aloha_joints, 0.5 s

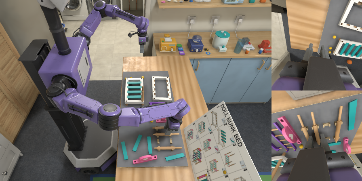R joints 96 35 68 58 -39 -105 53, 605 -296 66, -17 0 -98, 0 -100 -1, 28. L joints 140 60 43 106 -38 -99 65, 481 320 189, 0 -1 -100, 0 -100 1, 29. Torso joints 702. Base. Camera 434 -801 926, 0 69 -72, 100 -1 -1
[2.449, 1.053, 0.745, 1.848, -0.658, -1.735, 1.137, 0.31, 1.684, 0.603, 1.193, 1.014, -0.674, -1.839, 0.933, 0.29, 0.702, 0.000, 0.000, 0.000]

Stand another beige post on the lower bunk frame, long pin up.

[2.449, 1.053, 0.745, 1.848, -0.657, -1.735, 1.137, 0.31, 1.673, 0.600, 1.189, 1.012, -0.684, -1.826, 0.932, 0.29, 0.702, 0.000, 0.000, 0.000]
